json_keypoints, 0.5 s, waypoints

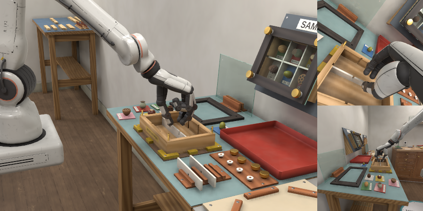R 554 -155 72, 7 -4 -100, 99 -10 7, 17, tips 21 47 177, 33 85 178, 8 86 178, -14 58 92, -30 55 85. Base. Camera 19 -1267 555, 37 87 -33, 92 -39 1
{"arm": {"points": [545.5, -150.4, 191.8, 535.2, -153.2, 70.9, 571.9, -156.8, 73.5], "thumb": [21.3, 47.4, 176.5], "index": [33.4, 85.3, 178.1], "middle": [8.4, 85.9, 178.1], "ring": [-14.4, 57.6, 91.7], "little": [-30.5, 55.4, 84.6]}, "base": [0.0, 0.0, 0.000]}

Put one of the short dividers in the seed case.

{"arm": {"points": [533.1, -242.9, 225.3, 522.0, -244.7, 104.4, 559.0, -248.0, 106.8], "thumb": [21.4, 47.2, 176.6], "index": [33.6, 85.1, 178.2], "middle": [8.4, 86.3, 177.8], "ring": [-14.5, 57.6, 93.6], "little": [-29.8, 55.5, 85.0]}, "base": [0.0, -0.1, 0.000]}
